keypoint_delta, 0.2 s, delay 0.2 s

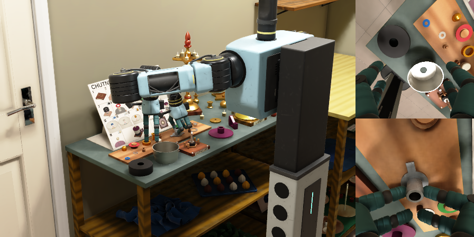R 11 868 2071, 18 98 8, -41 0 91, 18, tips 19 -17 108, 19 17 109, -19 11 105, -19 -11 105. L -104 759 1813, 0 100 0, -7 0 100, 101, tips 18 59 131, 19 -59 131, -19 -59 131, -19 59 131. Base. Camera 887, 0 36 93, 100 1 0

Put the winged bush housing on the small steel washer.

R502474495494499514506500487t500505498i500492496m500500499r500500500 L500500500500500505500500496t500500500i500500500m500500500r500500500
